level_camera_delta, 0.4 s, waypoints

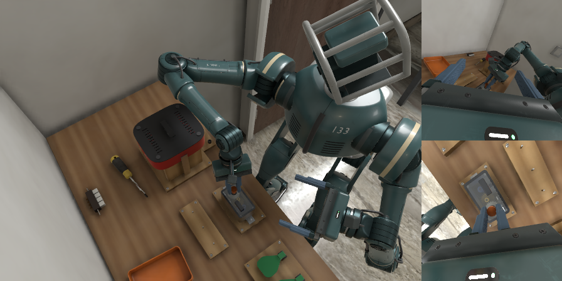R 35 1004 429, 7 95 -31, -97 -1 -24, 19. L 169 796 307, -90 7 42, 41 -17 90, 110. Base. Camera 1090, -3 85 52, 100 4 0

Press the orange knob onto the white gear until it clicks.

R500498501500500500481 L500500500 B500500500
